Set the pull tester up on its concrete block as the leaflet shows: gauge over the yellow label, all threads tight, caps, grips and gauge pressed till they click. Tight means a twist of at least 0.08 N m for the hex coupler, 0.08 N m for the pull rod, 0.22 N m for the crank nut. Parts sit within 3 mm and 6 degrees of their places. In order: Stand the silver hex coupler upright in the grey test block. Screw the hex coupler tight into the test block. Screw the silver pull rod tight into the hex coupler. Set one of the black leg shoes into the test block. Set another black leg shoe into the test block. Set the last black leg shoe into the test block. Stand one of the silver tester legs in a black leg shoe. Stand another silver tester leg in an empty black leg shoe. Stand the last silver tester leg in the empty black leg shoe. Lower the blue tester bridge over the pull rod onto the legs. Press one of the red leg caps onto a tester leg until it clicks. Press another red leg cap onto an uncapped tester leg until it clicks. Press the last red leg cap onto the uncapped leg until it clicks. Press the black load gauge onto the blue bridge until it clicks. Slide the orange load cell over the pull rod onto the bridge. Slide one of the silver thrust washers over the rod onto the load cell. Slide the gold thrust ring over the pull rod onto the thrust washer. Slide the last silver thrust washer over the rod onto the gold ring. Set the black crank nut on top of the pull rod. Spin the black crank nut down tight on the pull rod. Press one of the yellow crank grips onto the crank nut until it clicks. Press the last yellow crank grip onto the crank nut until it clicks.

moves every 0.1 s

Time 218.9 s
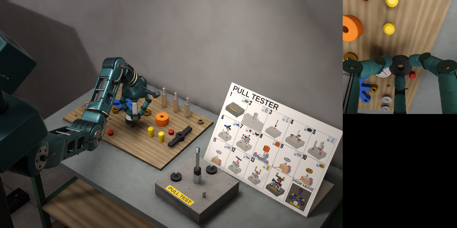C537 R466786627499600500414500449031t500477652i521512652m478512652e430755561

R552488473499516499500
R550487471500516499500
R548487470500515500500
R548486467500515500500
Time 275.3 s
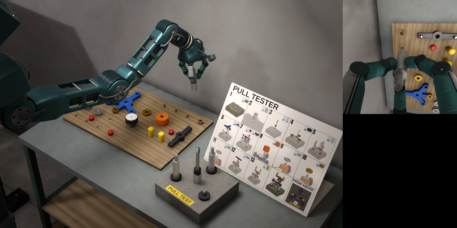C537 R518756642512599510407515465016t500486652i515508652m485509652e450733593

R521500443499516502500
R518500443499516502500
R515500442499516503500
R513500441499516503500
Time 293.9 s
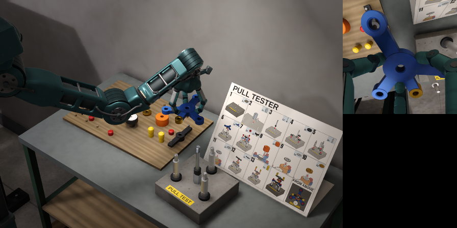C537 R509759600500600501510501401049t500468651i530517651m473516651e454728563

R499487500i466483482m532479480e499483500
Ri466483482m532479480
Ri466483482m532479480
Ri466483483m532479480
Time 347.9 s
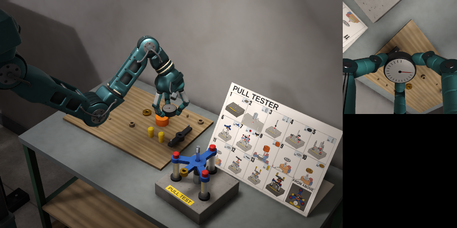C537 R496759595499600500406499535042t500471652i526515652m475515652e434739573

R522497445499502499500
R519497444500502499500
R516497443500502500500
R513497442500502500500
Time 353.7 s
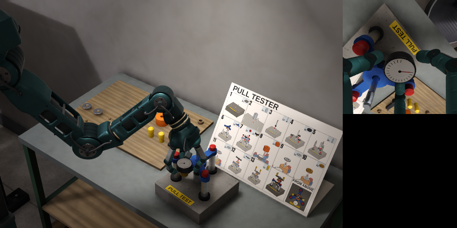C537 R506770543500600500409500541059t500462652i533519652m467519652e434748545

R500477500
R500469500
R501465506500498500500t500496500i503502501m497502501
R504464517500495500500
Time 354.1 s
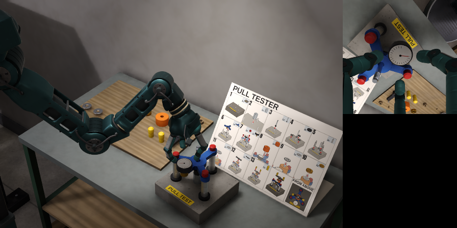C537 R506757545500600500408500539062t500461653i534520653m466520652e439744546

R507472532500491501500
R508486547500487501500i501501500
R507497556500484501500
R505500559500483500500
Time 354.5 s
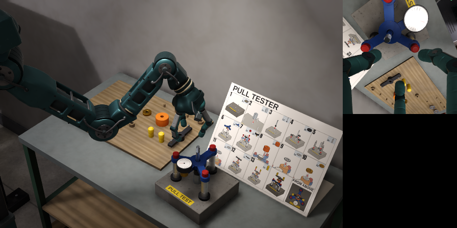C537 R510752564499600499402499520066t500458653i536521653m464521653e444738554

R502500560501483500500
R499500559501483500500
R496499559501483499500
R494500558501484499500
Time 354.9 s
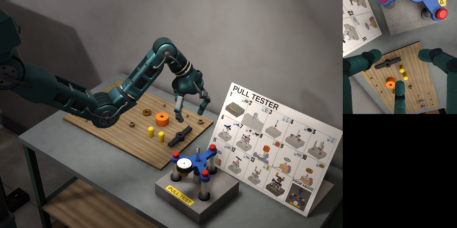C537 R509752586499600500400499498066t500458653i536521653m464521653e444735565

R491500559501485500500
R487500558500484500500
R484499558500484500500
R482500556501485500500
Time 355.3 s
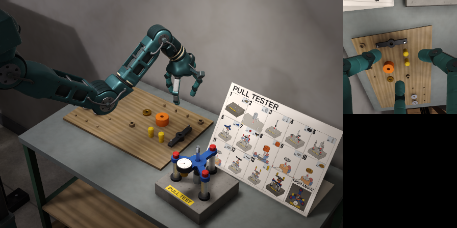C537 R503752614499600499404499473066t500458653i536521653m464521653e441731577

R480500555501485500500
R478500554501485500500
R475504553501485500500
R474512550501486499500
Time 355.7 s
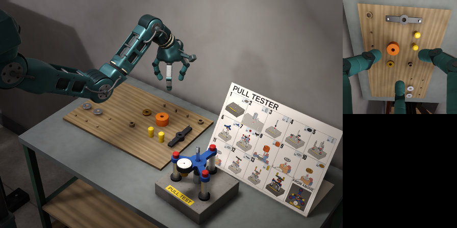C537 R495752634499600500411499455066t500458653i536521653m464521653e437727587

R476526542500488500500
R482541529501492500500
R490552516501495500500
R496558506
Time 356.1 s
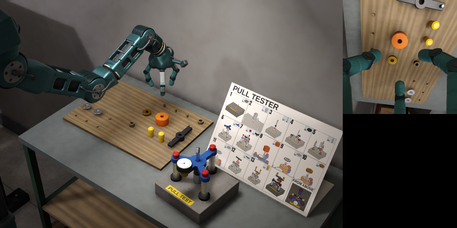C537 R487771648499600499418499443066t500458653i536521653m464521653e431730591

R499558501
R500556499
R500547499
R501534499
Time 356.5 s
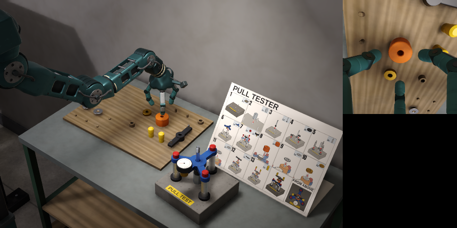C537 R486792648499600500418499443066t500458653i536521653m464521653e429733589

R501520499
hold
hold
R500500499
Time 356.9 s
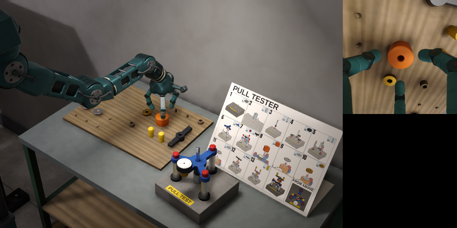C537 R487796648499600500418500443066t500458653i536521653m464521653e429733588

hold
hold
R500506500
R499513499
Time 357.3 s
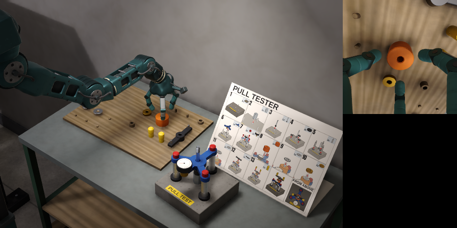C537 R486797647499600500418499443066t500458653i536521653m464521653e428733588

R499517499500499500500
R499519500
R500518500500500499500
R500515500
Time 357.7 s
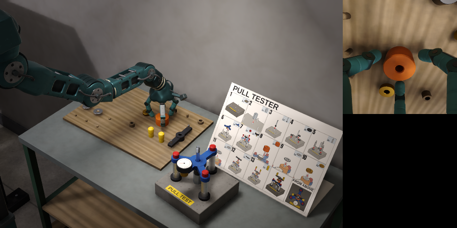C537 R486805647500600500418500443066t500458653i536521653m464521653e429732589

R500508500
hold
hold
Rt500503500i497498500m503498500
Rt500505500i495497500m505497500
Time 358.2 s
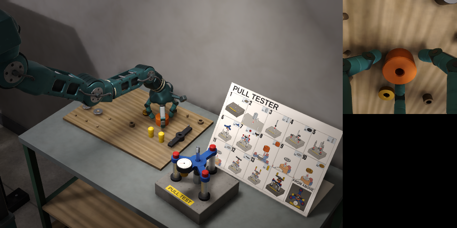C537 R486806647500600500418500443066t500459653i536521653m465520653e429732589

Rt500505500
Rt500506500i495497500m505497500
Rt500506500i495497500m505497500
Rt500506500i495497500m505497500
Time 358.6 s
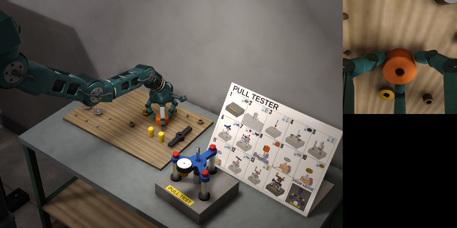C537 R486806647500600500418500443051t500466653i529517653m471517653e429732589

Rt500506500i495497500m505497500
Rt500502499i499499499m502499499
Rt500512496i485491494m515491494
Rt500523490i472484485m529483485
R500500500t500532484i463479476m537479476
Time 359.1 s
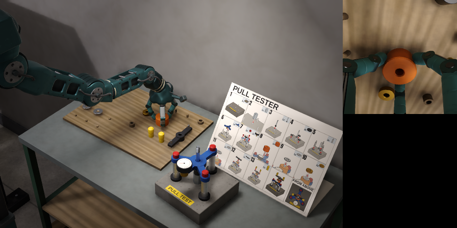C537 R486806647500600500418500443046t500468653i527515652m473516653e429732589

Rt500531485i464479477
hold
hold
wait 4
R499490500
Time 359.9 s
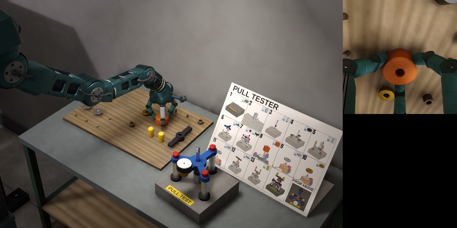C537 R486806647500600500418500443044t500470652i526515652m474515652e429732589

R499480500
R500468501
R501460499
R505453494500503500500
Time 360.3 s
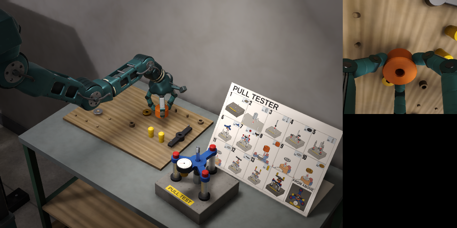C537 R486793647500600500418500443044t500470652i526515652m474515652e428735588

R511451486500507500500
R520460472500514500500
R528471461500520501500
R531478453500523501500
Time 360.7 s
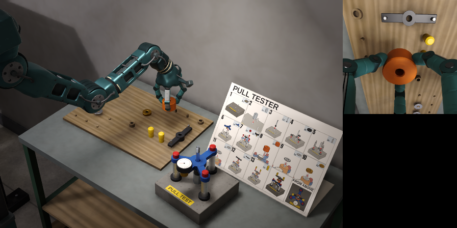C537 R495779635500600500407500463044t500470652i526515652m474515652e431735584

R529480452500524500500
R526481451499524500500
R524480450499524500500
R522479449500524500500
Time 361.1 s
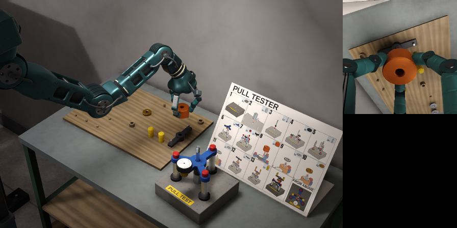C537 R506771614500600500400500497044t500470652i526515652m474515652e437734578

R520480448500524500500
R518481447499524500500
R516480447499523500500
R513480446499524500500
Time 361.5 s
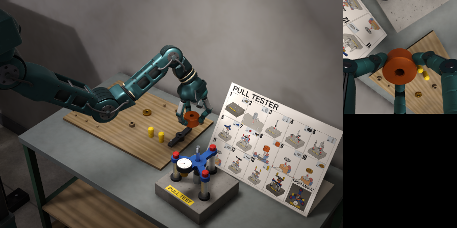C537 R514764592500600501405500531044t500470652i526515652m474515652e443733570

R510480446499524500500
R508480446499524500500
R506479446500524500500
R503481448500523500500
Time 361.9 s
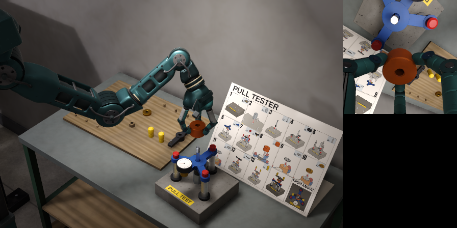C537 R517756569500600501422500562044t500470652i526515652m474515652e448731562

R501482453499522500500
R500486464499517500500
R499489476499511500500
R499494488499505500500
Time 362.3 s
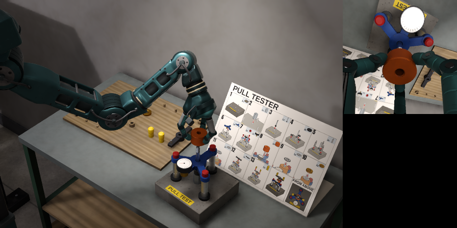C537 R517751555500600500437500578044t500470652i526515652m474515652e452729556

R499496496500502500500
hold
hold
R499503500499500500500
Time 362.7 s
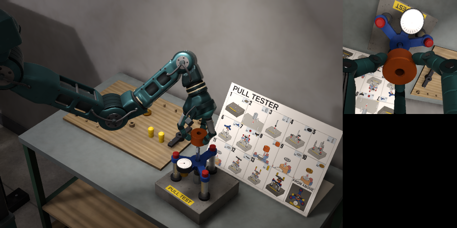C537 R517751555500600500438500578044t500470652i526515652m474515652e452729556

R498507500
R498510500
R499509500
R499510500
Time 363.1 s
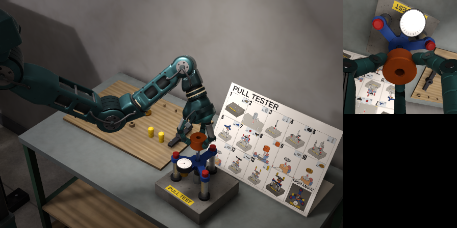C537 R517756555500600499438500578044t500470652i526515652m474515652e451731556

R499511499
R499514499
R499517500
R499519500
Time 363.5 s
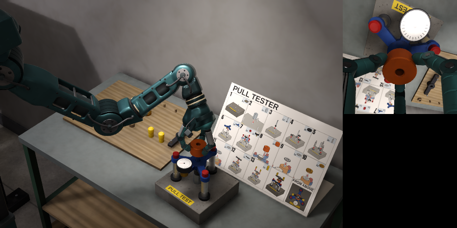C537 R517763555500600499438500578044t500470652i526515652m474515652e448733555

R499520500
R499518500
R500514500
R499508500
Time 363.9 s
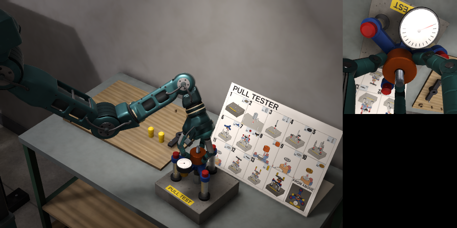C537 R517771555500600499438500578044t500470652i526515652m474515652e446736554

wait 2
R500501500t500523490i472484485m528483485
Rt500508497i490494496m510494496
Rt500499500i500500501m500500501
Rt500499500i501500500m499500500
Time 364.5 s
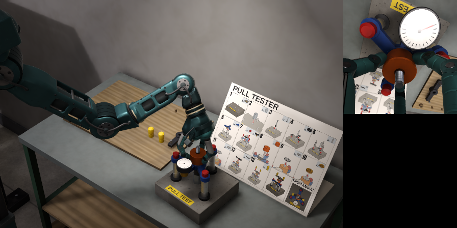C537 R517771555500600500438500578047t500468652i527516653m472516653e446736554

Rt500499500i501501500m499501500
Rt500498499i501501499m499501499
Rt500495500i505503500m495503500
Rt500494500i506504500m494503500
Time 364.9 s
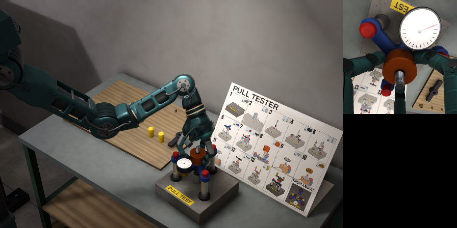C537 R517771555500600499438500578052t500465652i529517652m470517652e446736554

Rt500496500i505503500
Rt500498500i502501500m498501500
R500498500
R500492500
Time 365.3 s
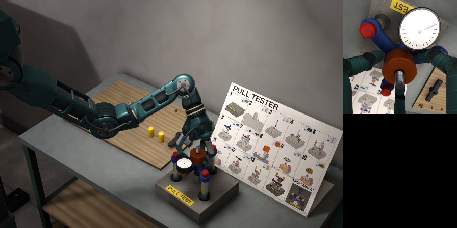C537 R517771555500600499438500578061t500461652i534519652m466520653e446736554

R500485500
R500476500
R499472500
R500474501
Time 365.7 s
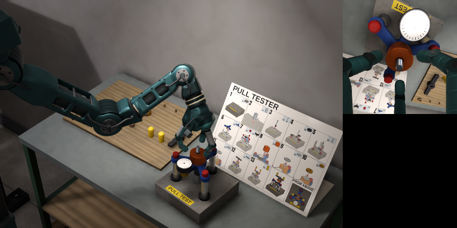C537 R517761555500600500438501578061t500461652i534519652m466520653e448734555

R500480500
R500488500
hold
hold
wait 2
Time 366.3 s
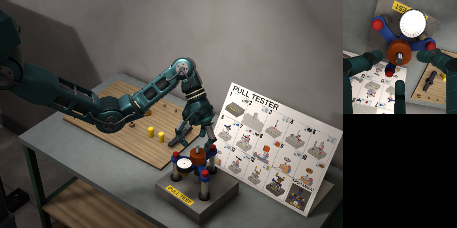C537 R517757555500600499438500578061t500461652i534519652m466520653e450731555

hold
R500501500
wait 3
Rt500498501i502501501m498501501
Rt500487504i511507503m489506503
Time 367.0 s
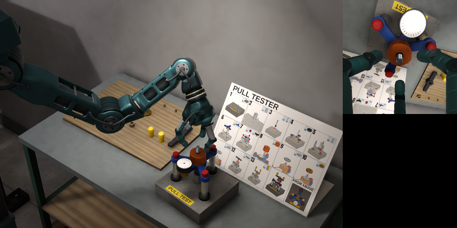C537 R517757555500600499438500578064t500460653i535520653m465520653e450731555

Rt500473504i525515503m475514503
Rt500465501i534519500m467519500
Rt500470497i529517497m471517497
Rt500480496
